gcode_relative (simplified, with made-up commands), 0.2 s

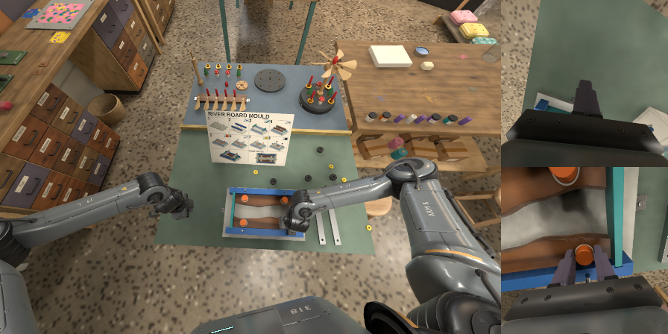R 238 -186 877, 0 0 -100, -25 -97 0, 35. L 384 232 952, 0 0 -100, 100 1 0, 0. Base. Head -12 67. Camera 217 -12 1706, 38 -8 -92, -20 -98 0

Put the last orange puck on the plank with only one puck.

T1 G91 G1 X0.4 Y0.0 Z-0.3 A0.0 B0.0 C0.0 S43.7
T2 G91 G1 X0.0 Y0.0 Z0.0 A0.0 B0.0 C0.0 S0.1
